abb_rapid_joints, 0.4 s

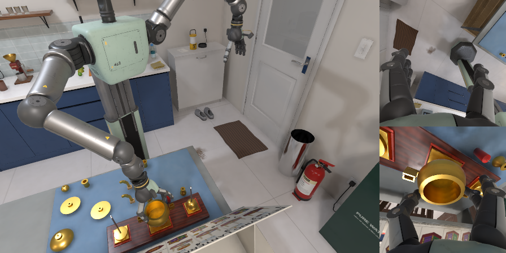R joints 80 43 -111 79 -48 -9 29, 630 -296 137, 26 5 -96, -12 99 1, 82, tips 0 -53 145, 23 78 145, 0 48 147, -23 78 145. L joints -12 137 5 104 -66 41 -149, 455 471 517, 0 0 -100, 0 -100 0, 126, tips 0 76 145, 23 -74 147, 0 -74 147, -23 -74 147. Torso joints 917. Base. Camera 1039 -487 906, -55 55 -63, 73 68 -3
T_ROB_R: MoveAbsJ [80.0,42.7,-110.8,79.2,-47.6,-9.3,29.1], vmax, fine, tool0;
T_ROB_R: g_MoveTo 82.5;
T_ROB_R: Set_thumb [0.0,-52.6,145.1];
T_ROB_R: Set_index [23.0,77.8,145.2];
T_ROB_R: Set_middle [0.0,47.6,146.8];
T_ROB_R: Set_ring [-23.0,77.9,144.8];
T_ROB_L: MoveAbsJ [-11.8,136.9,5.3,103.9,-65.6,41.3,-149.4], vmax, fine, tool0;
T_ROB_L: g_MoveTo 126.1;
T_ROB_L: Set_thumb [0.0,75.7,144.9];
T_ROB_L: Set_index [23.0,-74.1,146.5];
T_ROB_L: Set_middle [0.0,-74.1,146.5];
T_ROB_L: Set_ring [-23.0,-74.1,146.5];
Set_torso [917.2];
Set_base [0.0,0.0,0.0];

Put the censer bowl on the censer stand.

T_ROB_R: MoveAbsJ [80.0,42.7,-110.7,79.2,-47.8,-9.5,29.6], vmax, fine, tool0;
T_ROB_R: g_MoveTo 87.9;
T_ROB_R: Set_thumb [0.0,-56.0,145.9];
T_ROB_R: Set_index [23.0,78.3,145.2];
T_ROB_R: Set_middle [0.0,51.0,147.2];
T_ROB_R: Set_ring [-23.0,78.3,145.0];
T_ROB_L: MoveAbsJ [-11.9,136.9,5.3,103.8,-65.5,41.3,-149.4], vmax, fine, tool0;
Set_base [-0.1,-0.1,0.0];
